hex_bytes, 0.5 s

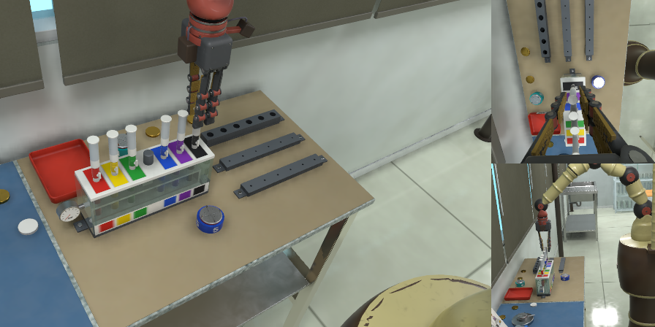R 1 566 718, 1 100 0, 58 -1 -82, 28. Camera 782, 11 69 71, 99 -16 0

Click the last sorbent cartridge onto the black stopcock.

89C9E847A8157F27FD71B
